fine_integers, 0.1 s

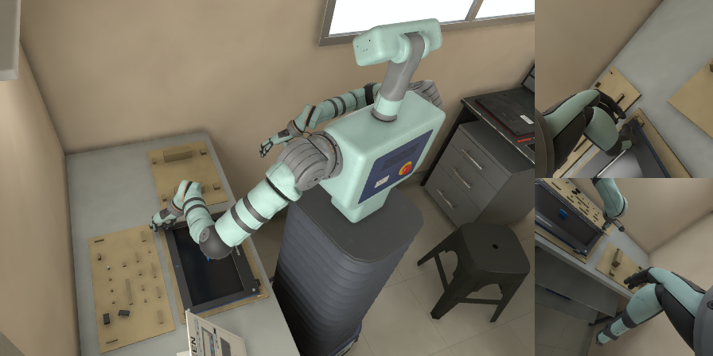R 326 39 995, 2 3 -100, 53 84 3, 81, tips 13 -10 103, 18 89 104, 3 89 106. L 353 488 837, 0 0 -100, -26 -96 0, 5, tips 14 -27 88, 15 -53 92, 6 -36 62. Base. Camera -448 761 2005, 51 -45 -73, -59 -80 9
32624,3941,99477,8719,30069,513,8060,1268,-1042,10327,1783,8902,10427,310,8929,10569,35326,48826,83745,31093,-4162,15,491,1397,-2698,8808,1465,-5275,9218,562,-3624,6183,0,0,0

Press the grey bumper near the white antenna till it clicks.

32695,4066,99460,8717,30073,477,8060,1258,-1031,10331,1784,8896,10429,391,8862,10625,35272,48900,83189,31101,-4152,-4,568,1516,-2598,9126,1417,-5265,9206,561,-3630,6201,5,19,-3
